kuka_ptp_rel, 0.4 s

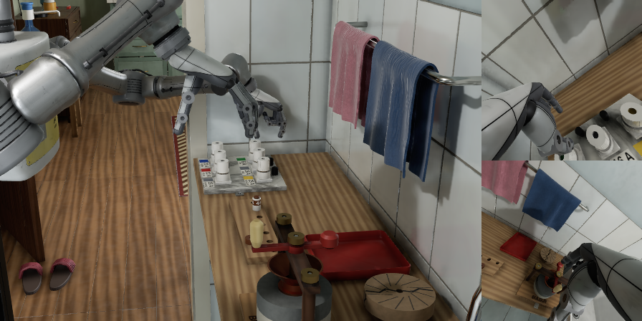R joints 68 82 -31 114 -99 92 -133, 536 -289 1168, 0 0 -100, 100 0 0, 104, tips 9 -10 133, 25 112 135, 7 113 135, -11 113 131. L joints 19 63 -14 105 45 -71 38, 637 513 897, 1 0 -100, -98 -18 -1, 35, tips 13 -16 134, 16 -87 135, 7 -47 79, -11 -44 71. Torso joints 688. Base. Camera 625 -1321 1492, -4 94 -35, 100 4 0

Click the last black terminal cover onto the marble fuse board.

L: PTP_REL {A1 1.10, A2 4.88, A3 4.53, A4 8.70, A5 5.49, A6 -8.06, A7 4.22}
L: GRIP(37.9)
L: SET_middle({middle_x 0.0, middle_y 0.4, middle_z 1.0})
